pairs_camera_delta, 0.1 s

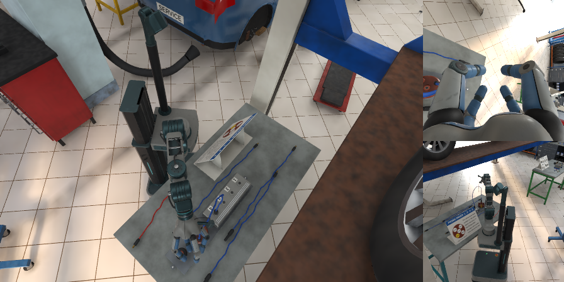R -72 431 893, 14 96 22, -89 22 -40, 50, tips 0 -34 157, 34 0 157, 0 34 158, -33 0 157. Base. Camera 1363, 4 -51 -86

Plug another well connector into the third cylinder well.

position x=+54 y=+35 z=+5 rotation rx=-1.6 ry=-5.4 rz=+0.5 grip=+1 thumb thumb_x=+0 thumb_y=-1 thumb_z=+0 index index_x=+0 index_y=+0 index_z=+0 middle middle_x=+0 middle_y=+0 middle_z=+0 ring ring_x=+0 ring_y=+0 ring_z=+0 | base forward=+0 left=+0 turn_left=+0.0
